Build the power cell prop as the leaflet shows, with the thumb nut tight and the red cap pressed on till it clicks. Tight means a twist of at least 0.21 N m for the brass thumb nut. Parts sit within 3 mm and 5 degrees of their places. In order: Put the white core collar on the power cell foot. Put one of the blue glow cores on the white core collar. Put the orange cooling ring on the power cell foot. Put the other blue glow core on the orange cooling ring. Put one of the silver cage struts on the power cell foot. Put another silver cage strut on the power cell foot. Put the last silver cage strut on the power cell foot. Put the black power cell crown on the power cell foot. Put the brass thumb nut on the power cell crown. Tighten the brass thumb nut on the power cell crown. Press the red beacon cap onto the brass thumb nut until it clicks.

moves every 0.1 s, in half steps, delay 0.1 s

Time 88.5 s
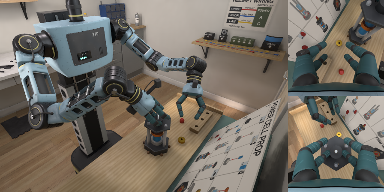C534 R513595361562575521533500405040t519471631i519528631m481523630r481477630e413592359 L545610378481572433404499526045t519531631i519470631m481469631r481531631e514590477

Rm500491496r500510496
Rm500492497r500508497
Rm500493498r500507498
Rm500494499r500506499
Rm500496499r500504499
Rm500497500r500503500
Rm500498500r500502500
Rm500499501r500501501
Rm500500501r500500501
Rm500501501r500499501
Rm500502501r500498501
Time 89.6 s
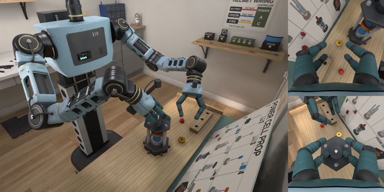C534 R513595361562575521533500405044t519469631i519530631m481525630r481475630e413592359 L545610378481572433404499526045t519531631i519470631m481469631r481531631e514590477

Rm500502501r500497501
Rm500504500r500496500
Rm500504500r500495500
Rr500495500
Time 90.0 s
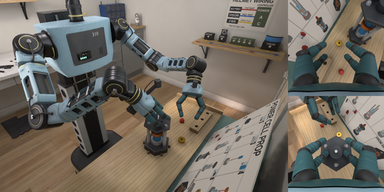C534 R513595361562575521533500405044t519469631i519530631m481528631r481472631e413592359 L545610378481572433404499526045t519531631i519470631m481469631r481531631e514590477

Rr500497500
Rr500498500
hold
R494496499 L494500497
R482488494r500501500 L487506487
R463476487500502500500 L476514474
